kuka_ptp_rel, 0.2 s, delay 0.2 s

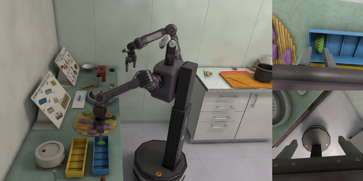R joints 162 7 -143 108 -31 58 -173, 439 -62 244, 0 0 -100, 0 -100 0, 110. L joints 28 130 -66 101 -53 29 119, 193 643 72, 0 0 -100, -63 78 0, 31. Torso joints 646. Base. Camera -536 1470 1055, 44 -75 -50, -84 -54 6

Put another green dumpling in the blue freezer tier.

R: PTP_REL {A1 0.06, A2 0.00, A3 0.08, A4 0.06, A5 -0.02, A6 -0.01, A7 0.07}
L: PTP_REL {A1 -3.26, A2 -1.33, A3 7.97, A4 3.56, A5 -1.30, A6 -1.34, A7 -2.99}
L: GRIP(41.9)
